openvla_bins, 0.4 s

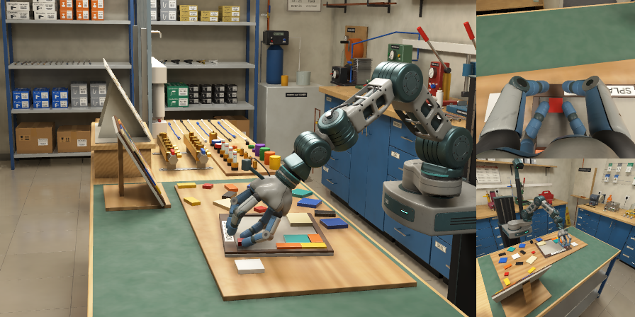R 4 175 1560, -65 75 11, 48 29 83, 41, tips 0 -29 158, 30 0 157, 0 31 158, -31 0 158. Base. Camera 563, 1 -98 -22

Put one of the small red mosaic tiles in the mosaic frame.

125 131 128 126 128 128 90 128 120 128 136 128 128 128 138 129 118 128 129 128 128 128
